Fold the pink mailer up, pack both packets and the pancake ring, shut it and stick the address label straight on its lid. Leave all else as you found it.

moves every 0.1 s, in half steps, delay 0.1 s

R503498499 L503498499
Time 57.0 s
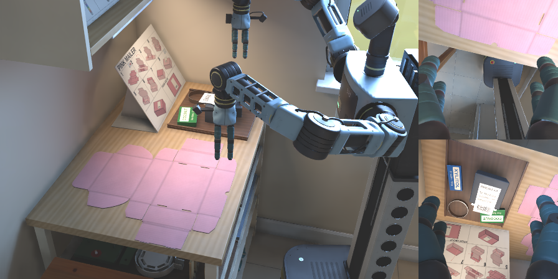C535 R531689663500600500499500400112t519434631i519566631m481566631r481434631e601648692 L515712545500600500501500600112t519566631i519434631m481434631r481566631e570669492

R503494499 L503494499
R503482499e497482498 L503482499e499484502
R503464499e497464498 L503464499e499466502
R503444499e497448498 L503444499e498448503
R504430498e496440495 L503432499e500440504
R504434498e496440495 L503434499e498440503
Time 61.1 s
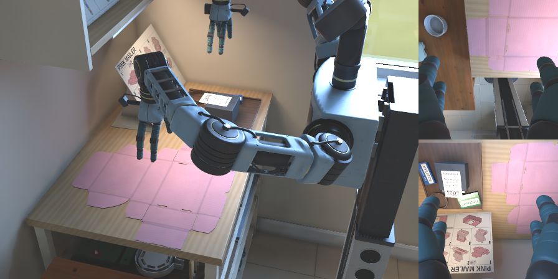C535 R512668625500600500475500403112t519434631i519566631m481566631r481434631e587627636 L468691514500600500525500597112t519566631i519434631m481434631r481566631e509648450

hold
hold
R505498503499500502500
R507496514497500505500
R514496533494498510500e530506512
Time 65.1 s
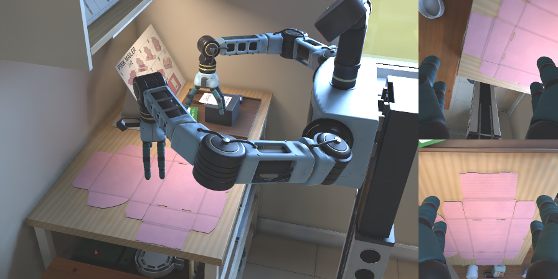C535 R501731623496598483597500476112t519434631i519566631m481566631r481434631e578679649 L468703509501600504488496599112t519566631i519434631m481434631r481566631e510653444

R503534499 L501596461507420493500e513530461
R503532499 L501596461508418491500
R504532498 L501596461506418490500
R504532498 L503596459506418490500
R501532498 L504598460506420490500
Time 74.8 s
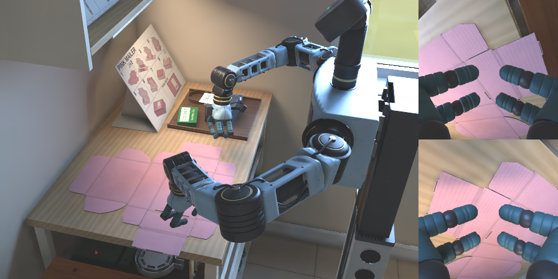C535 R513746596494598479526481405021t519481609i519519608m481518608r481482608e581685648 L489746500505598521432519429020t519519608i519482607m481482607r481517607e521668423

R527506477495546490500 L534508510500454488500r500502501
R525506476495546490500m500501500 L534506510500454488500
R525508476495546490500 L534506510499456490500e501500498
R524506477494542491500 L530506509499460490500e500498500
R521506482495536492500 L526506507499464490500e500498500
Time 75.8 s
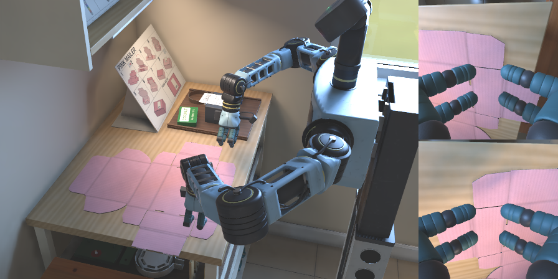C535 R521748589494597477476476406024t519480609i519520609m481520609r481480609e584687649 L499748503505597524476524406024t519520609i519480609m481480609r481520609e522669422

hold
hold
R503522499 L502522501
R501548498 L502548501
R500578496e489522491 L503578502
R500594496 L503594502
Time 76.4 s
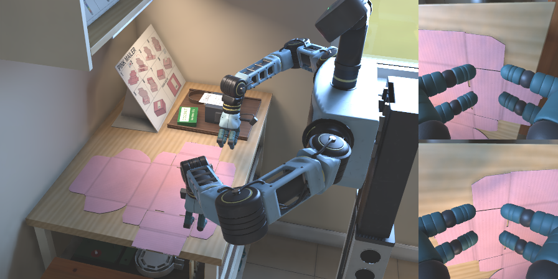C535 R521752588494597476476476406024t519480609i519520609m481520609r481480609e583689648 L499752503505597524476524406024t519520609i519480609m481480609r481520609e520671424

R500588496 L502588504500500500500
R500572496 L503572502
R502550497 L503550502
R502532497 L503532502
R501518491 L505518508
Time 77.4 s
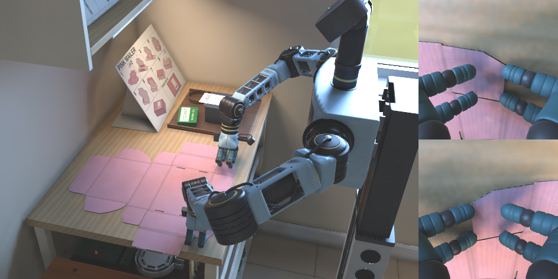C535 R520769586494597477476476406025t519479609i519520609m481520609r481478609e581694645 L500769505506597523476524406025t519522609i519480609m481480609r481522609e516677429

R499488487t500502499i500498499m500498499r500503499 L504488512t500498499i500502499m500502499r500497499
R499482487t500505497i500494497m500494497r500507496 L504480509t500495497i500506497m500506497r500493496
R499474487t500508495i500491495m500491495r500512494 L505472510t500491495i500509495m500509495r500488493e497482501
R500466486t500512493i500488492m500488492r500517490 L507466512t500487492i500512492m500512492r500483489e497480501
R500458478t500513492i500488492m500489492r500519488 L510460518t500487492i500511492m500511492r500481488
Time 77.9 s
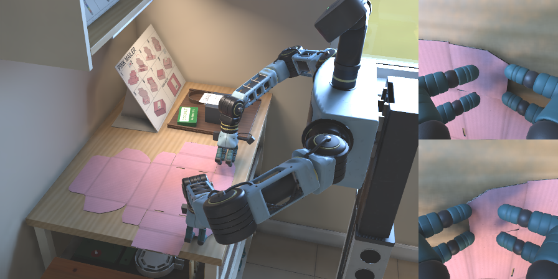C535 R520766585494597477476477406021t519477609i519514606m481514606r481477609e580694646 L500766506505597523476524406020t519523609i519486606m481486606r481523609e516675429

R498456470t500510495i500495497m500495497r500514492 L511456528t500491496i500504498m500504498r500487493
R494454458497500501500t500505498i500503503m500503503r500508496 L515452540504500498500t500496498i500497503m500497503r500493497
R490454446494500501500t500501500i500508506m500508506r500503499 L517454551506500499500t500499500i500492506m500492506r500498500
R487458435492500502500t500499502i500513507m500513507r500495504 L519458562508500498500t500501502i500488507m500488507r500506505
R484462425488500504500t500500502m500510505r500493505 L521464571511500498500t500499502i500490505m500490505
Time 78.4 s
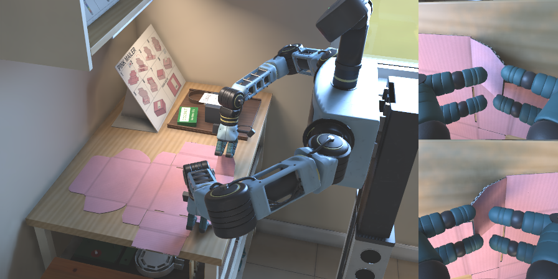C535 R518756581494597476476476406016t519479607i519511605m481512605r481486604e577692645 L501755511506597524476525406016t519521607i519488605m481488605r481514605e515671430

R482476417485502505500t500501503 L523478579515500495500t500499503
R481492414482502505500 L524492582519498496500
R481508419480502506500r500497502 L523506579522498495500
R483520430477502507500t500497504e482524479 L521518568525498495500t500502504r500504502
R491536451477502507500r500495503 L515536547522500495500t500504504r500505503
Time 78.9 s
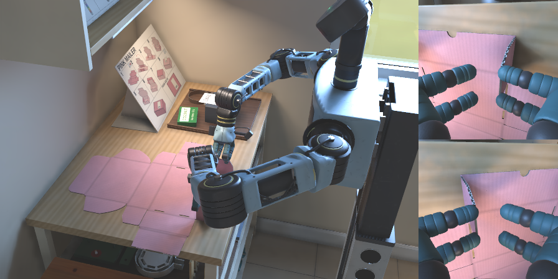C535 R515751565492594467477466409020t519484607i519520609m481520609r481483607e570696640 L505751526509594533477534409020t519517607i519480609m481480609r481517607e511673438

R496554473481500504500t500495505r500495504 L510554525519500496500t500505504r500506503
R501562491t500495503r500497502 L505562510t500505503r500502501e500534507
R503560499493500503500r500501500 L504560500t500503501e499526509
R504552500r500501499 L504552498r500499499
R503542502t500499500 L502542497t500501500
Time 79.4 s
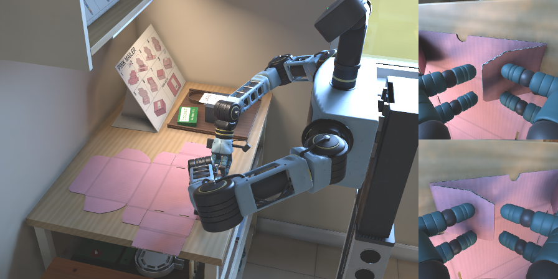C535 R513760561490590458477457413025t519479611i519520609m481520609r481479610e571700639 L506760531511590542478543413025t519521611i519480609m481480609r481522609e510678439

R503528499 L502528497r500499500
R502510501t500500499 L501510498
R502480501502500501500 L501480498499500502500t500500499
R503454502504500500500 L500454496496500502500
R503432507508500498500 L498432492491500504500
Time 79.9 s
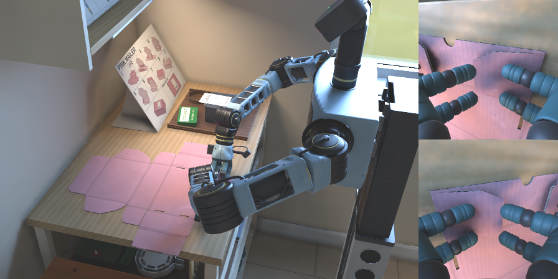C535 R514765561490590458477457413025t519479610i519520609m481520609r481480609e572701638 L506765531511590542477544413025t519521610i519480609m481480609r481521609e510680440

R502422515514500497500 L495422485486500503500t500499499
R488418537518500495500t500501499 L471416474483500504500
R467420562520500494500 L441420462481500504500
R441438585518500495500 L408438455483500504500e500462496
R419462600514500497500 L381462452486500503500
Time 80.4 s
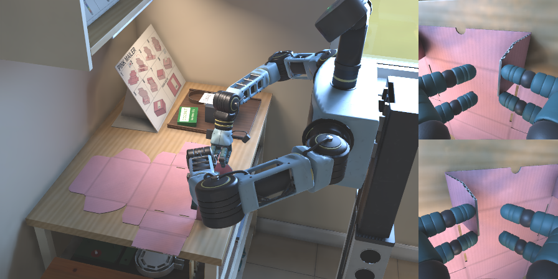C535 R511749568491594467477466409024t519480609i519520609m481520609r481480609e569694640 L500749526508594533477534409024t519520609i519480609m481480609r481520609e511671437

R403486607509500496500 L363486455489500502500
R394504606508500498500 L355504459492500502500
R389520600 L354522468492500502500
R384534592507500500500 L356534477493500503500
R383548582507500500500 L358548488
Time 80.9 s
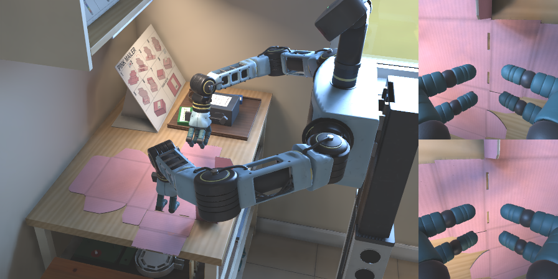C535 R493748586494596472476472407024t519480609i519520609m481520609r481480609e564691638 L476747518508596527476528407024t519520609i519480609m481480609r481520609e509671440

R384556570 L365556496495500504500
R400556557506502502500 L383554501
R420546544506502502500 L409546501
R452530526 L445530500497498505500
hold
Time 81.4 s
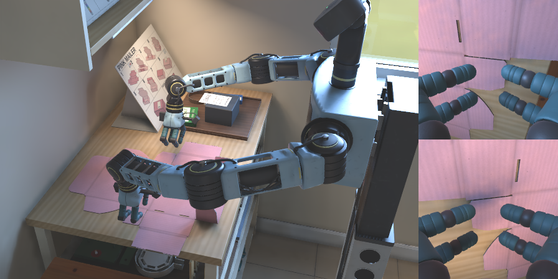C535 R470758600495597475476475406024t519480609i519520609m481520609r481480609e548692622 L449758517508597524476526406024t519520609i519480609m481480609r481520609e504681461

R494504506
L500500500
hold
hold
R501518498 L502518501
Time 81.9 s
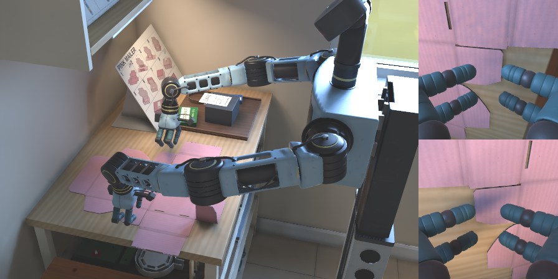C535 R468759601494597476475476406024t519480609i519520609m481520609r481480609e547692620 L447759517506597523476524406024t519520609i519480609m481480609r481520609e504681463

R501534498 L501534503
R499546497 L502546504
R499546497 L502546504
R499538497 L503536502
R502526497 L503526502
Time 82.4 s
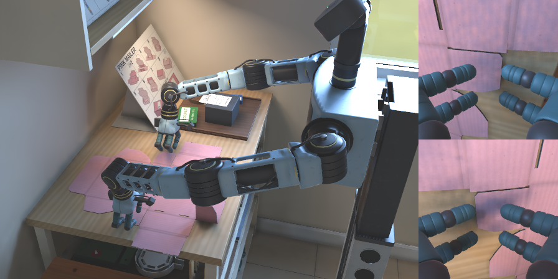C535 R467766601494597476475476406024t519480609i519520609m481520609r481480609e546694617 L446765517506597523476524406024t519520609i519480609m481480609r481520609e505685466

R503514492 L505514508
R501506487 L507506512
R499502483 L507502514
R499500483 L507500514
R499496483t500500501r500500501 L507496514r500499500
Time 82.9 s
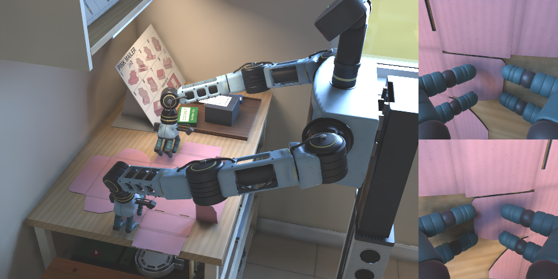C535 R467769600494597477475476406024t519479609i519520609m481520609r481479609e544695614 L447769519505597523476524406025t519521609i519480609m481480609r481521609e505687469

R500492486 L506492513t500498500
R500486486t500502500 L507488512
R500482488t500503500r500503500 L505480510r500496499
R501474487t500505499 L507472512t500495498
R501464484t500506498r500506498 L509464513t500494498r500494498
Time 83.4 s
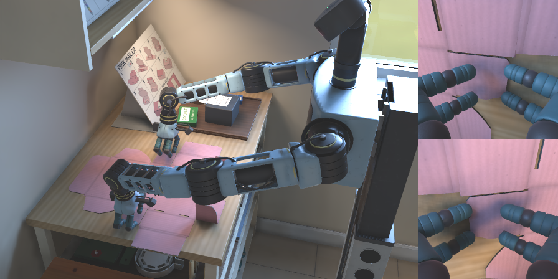C535 R467767599494597477475477406028t519476611i519520609m481520609r481476611e545694615 L447767520506597523476523406027t519524610i519480609m481480609r481523610e505685468

R500458478t500507497 L511458516
R497452472r500507497 L513454525t500493497r500493497
R494450461496498502500t500508496 L513450535504500498500
R490448449494498501500t500509496r500508496 L516450549507500497500t500492497r500492497
R487454435492500502500r500508497 L519454562509500496500
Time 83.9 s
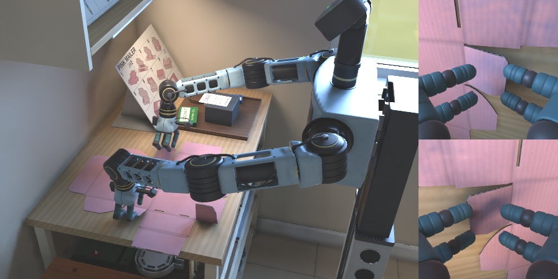C535 R466758597494597477476476406026t519478609i519520609m481520609r481478609e545691617 L447758522505597523476524406025t519521609i519480609m481480609r481521609e504680467

R483462423489500502500t500507498 L524462574512500496500
R482478417483500504500 L525478580515500495500
R481492414481500504500t500501501r500501501 L525490583517500496500t500500501r500500501
R481504422480500506500t500498501r500498502 L524502577519500496500t500502502r500502502
R485514431477500507500t500496502r500496503 L521514568522500495500t500503503r500504503
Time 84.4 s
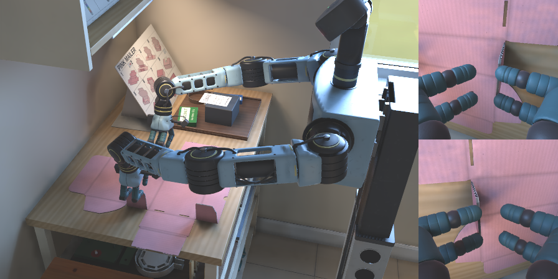C535 R463751584493595470476469408017t519487606i519520609m481520609r481486606e542690613 L451751535507595530477531408018t519514606i519480609m481480609r481514606e503679471

R491532451480500506500t500495503r500495504 L516532546522500495500t500505503r500505503
R497550475482502505500t500495503r500494503 L510550525519500496500t500505503r500505503
R500564488t500495502r500494503 L506564509t500506503r500506503
R502562497r500495502 L503562502r500503501
R506552499t500499500r500496502 L504552498t500503501
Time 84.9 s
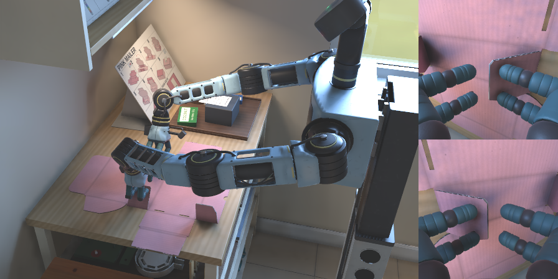C535 R460759574490590458477457413023t519480609i519520609m481520609r481481609e541695607 L453759545511590542478543413024t519520610i519480609m481480609r481520610e505687476

R506540502499500502500 L505540496
L504526498r500500499
R503508502 L504510498t500501500
R503480502503500499500 L501480498499500502500
R505454503506500499500 L502452497496500502500t500500499
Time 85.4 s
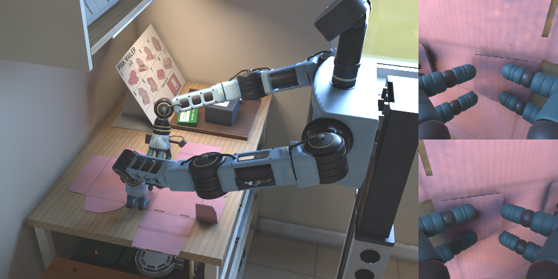C535 R460765575489590458478456413024t519480609i519520609m481520609r481479610e541696605 L453765544511590543478544413025t519521610i519480609m481480609r481520609e506690478

R506434506508500498500r500499500 L501432491492500502500
R511424512511500498500 L504424483486500503500t500499500
R523418531515500495500r500501499 L506418461483500504500t500499500
R539418551518500495500r500502499 L509418437482500505500
R561436572518500495500 L517436406483500504500e495444411
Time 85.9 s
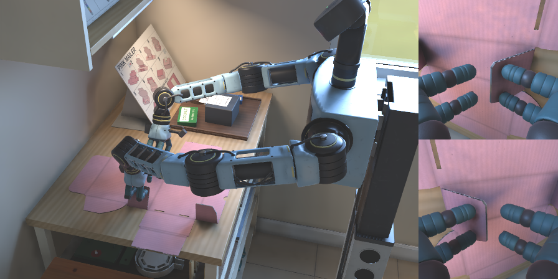C535 R462753578490593464477463410024t519480609i519520609m481520609r481478610e543691614 L453752541509593536477537410024t519521609i519480609m481480609r481520609e503680469

R579460588 L527460384487500501500e505452396
R593482600509500496500 L532484368490500501500
R598498603508500495500 L536498362491500499500
R602516601508498495500 L540516364491500499500
R603532595508498495500 L543532366491500499500
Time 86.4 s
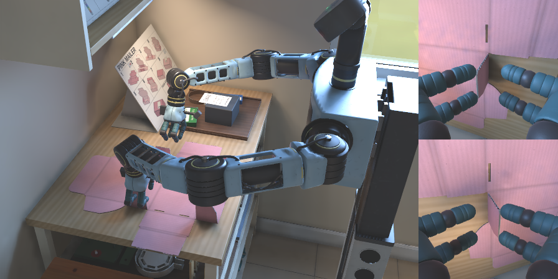C535 R477747596492596473476471407024t519480609i519520609m481520609r481480609e557690634 L458746518506596528476529407024t519521609i519480609m481480609r481520609e507672446

R600550588508498495500 L545550374492502502500
R597562579508500495500 L546560384492502502500
R583560563 L542560405493502500500
R566550549505500496500 L533550426494500498500
R542532531 L522534455496500500500
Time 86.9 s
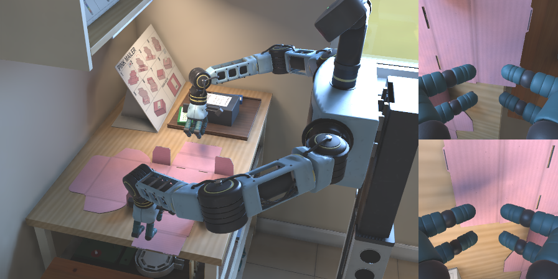C535 R495756612494597477476476406024t519480609i519520609m481520609r481480609e573691644 L466756495505597523476524406024t519521609i519480609m481480609r481520609e514674431

hold
L506506490
hold
hold
hold
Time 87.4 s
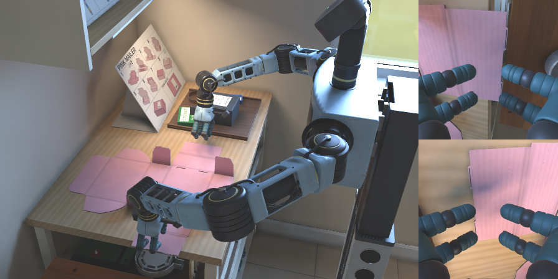C535 R499760615495597478476478406024t519480609i519520609m481520609r481480609e575691644 L468759491505597522476523406024t519521609i519480609m481480609r481520609e516675430

R504516498 L503516499
R504534498 L502534501
R504546498 L502546501
R502546497 L502546501
R502538497 L504538500
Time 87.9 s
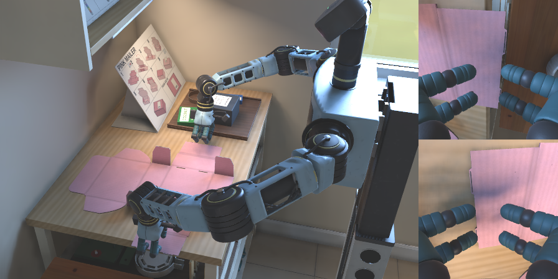C535 R499766614495597478476478406024t519480609i519520609m481520609r481480609e574693643 L468765491506597522476523406024t519521609i519480609m481480609r481520609e515677432

R503526495 L503528502
R502514494 L505516503
R501508491 L505506508
R499504487 L504502512
R500502486 L506500513
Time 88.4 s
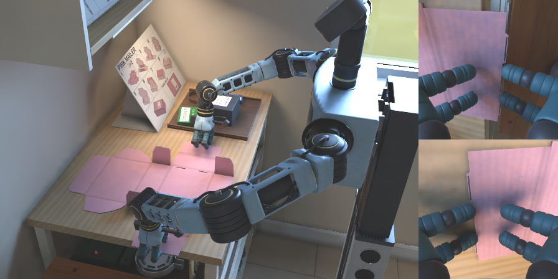C535 R499769614495597478475478406024t519480609i519520609m481520609r481480609e574695642 L468769492505597522476523406024t519521609i519480609m481480609r481520609e514679433

R499496487 L504494512
R500492488 L504490509t500499500r500499500
R499486490 L503484507r500498500
R499478490t500502500r500502500 L503476507t500497499
R499468490t500503499 L505466508t500496498r500496499
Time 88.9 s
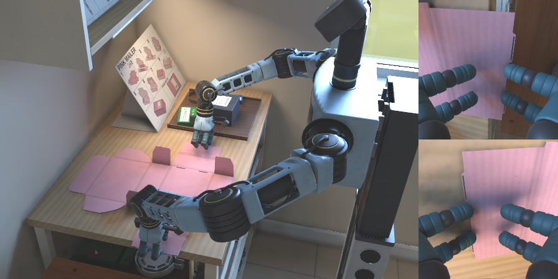C535 R499768612495598479475478406026t519478610i519520609m481520609r481478610e574694642 L468768493505597522476522406026t519523610i519480609m481480609r481523610e514678433

R500460486t500504499r500504499 L506460513
R497452479 L509452520t500495498r500495499
R493448470t500505498r500505498 L509448530
R491448459e482484498 L513448539t500494497r500494498
R489452450t500506497r500506497 L515454547e486476517
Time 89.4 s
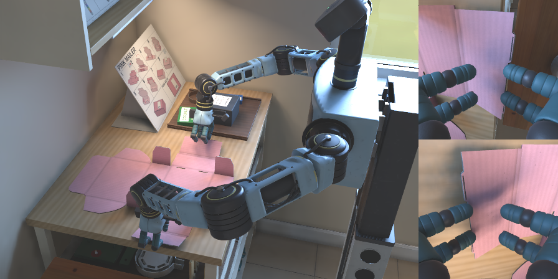C535 R498758610495598479475478406026t519477610i519520609m481520609r481477610e573691643 L469758496505598521476522405026t519522610i519480609m481480609r481522610e514675432

R486462444t500506497 L517462556t500493497r500494498e486484522
R486472444t500506498r500506498 L517472556r500495499e485488524
R491482459 L512482541e487492520
R496492481r500502501 L506492516t500498501r500499501
R503504507t500500501 L501502491t500500501r500501502
